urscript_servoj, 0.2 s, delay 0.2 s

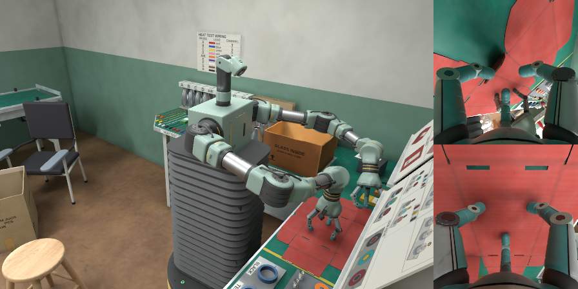R joints 81 17 -93 84 -129 101 72, 526 -49 17, -1 0 -100, -81 58 1, 79, tips 0 -48 147, 41 24 146, -41 23 146. L joints 84 27 -92 66 -94 68 -7, 652 99 69, 17 -47 -87, 91 -27 33, 46, tips 0 32 133, 24 -14 130, -27 -16 133. Torso joints 281. Base. Camera 650 -1070 801, -48 77 -41, 85 53 1
servoj([1.4124, 0.2946, -1.6152, 1.4640, -2.2517, 1.7639, 1.2540]) # right
rq_move(112) # right
set_thumb([0.000, -0.048, 0.147]) # right
set_index([0.041, 0.024, 0.146]) # right
set_middle([-0.041, 0.023, 0.146]) # right
servoj([1.4682, 0.4779, -1.6133, 1.1469, -1.6351, 1.1951, -0.1235]) # left
rq_move(173) # left
set_thumb([0.000, 0.032, 0.133]) # left
set_index([0.024, -0.014, 0.130]) # left
set_middle([-0.027, -0.016, 0.133]) # left
set_torso([0.281])
set_base([0.000, 0.000, 0.0000])

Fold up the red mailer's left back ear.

servoj([1.3859, 0.2899, -1.6235, 1.4566, -2.2728, 1.7392, 1.2740]) # right
rq_move(107) # right
set_thumb([0.000, -0.049, 0.147]) # right
set_index([0.031, 0.026, 0.146]) # right
set_middle([-0.053, 0.028, 0.147]) # right
servoj([1.4916, 0.3606, -1.6371, 1.1291, -1.6777, 1.1960, -0.0036]) # left
rq_move(172) # left
set_index([0.025, -0.015, 0.133]) # left
set_base([0.000, 0.000, -0.0001])
